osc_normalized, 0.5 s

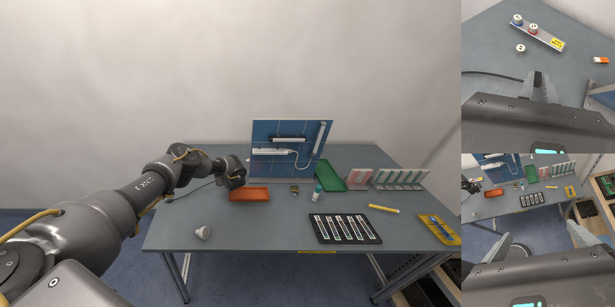R 297 -397 578, 65 19 -73, 39 -91 11, 110. L 729 385 76, 54 57 -62, 73 -69 0, 17. Base. Head 26 37. Camera 129 38 744, 72 36 -60, 45 -90 0

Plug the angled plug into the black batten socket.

[0.000, 0.000, 0.000, 0.000, 0.000, 0.000, -1.00, 0.001, -0.005, 0.353, 0.098, 0.045, -0.124, 1.00, 0.000, 0.000, 0.000, 0.000, 0.000]
